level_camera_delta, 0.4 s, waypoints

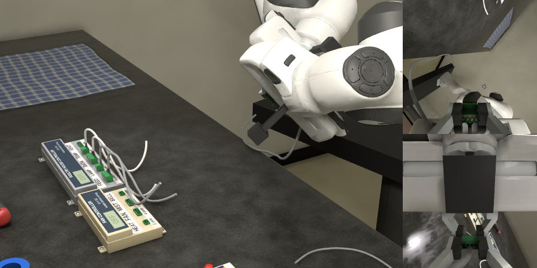R 134 376 1008, -52 39 -76, -68 -72 10, 19. L 120 388 988, -36 45 82, -68 -72 10, 19. Camera 598, -1 42 91, 100 2 0

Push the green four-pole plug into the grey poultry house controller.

R500500500500500500481 L500500500500500500514
